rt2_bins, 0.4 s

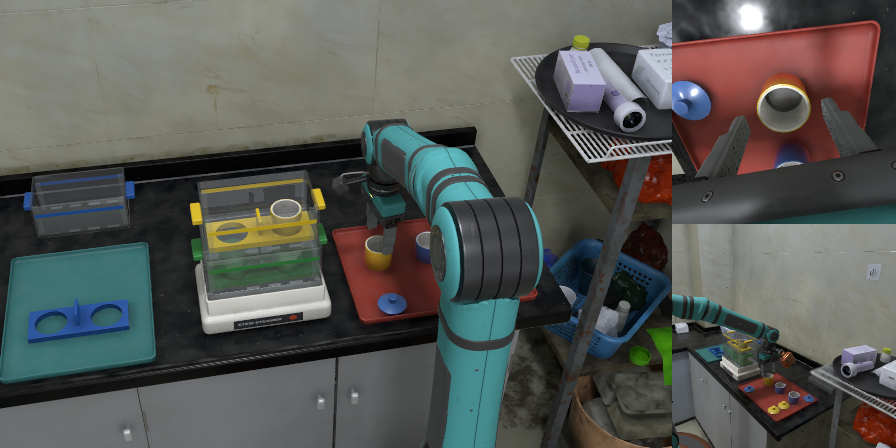R 595 188 811, 0 0 -100, 87 50 0, 73. Base. Camera -653 77 1893, 75 12 -65, 18 -98 2

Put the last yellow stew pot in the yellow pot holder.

0 128 128 108 128 128 128 87 128 128 128
